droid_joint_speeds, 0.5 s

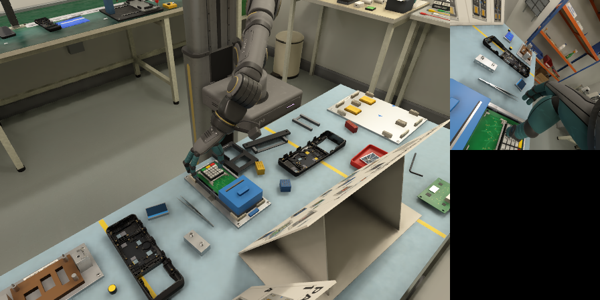R joints 27 28 -24 91 -28 47 76, 348 -417 83, -1 1 -100, -28 -96 0, 57, tips 13 5 105, 18 74 105, 3 74 105. Torso joints 442. Base. Camera 833 -751 637, -59 48 -64, 64 77 -2

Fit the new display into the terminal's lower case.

[0.56, 0.65, 0.12, -1.01, 0.32, 0.17, -0.48, 0.29, 0.000, 0.000, 0.000, 0.000, 0.000, 0.000, 0.000, 0.000, 0.000, 0.000, 0.000, 0.000, 0.000]
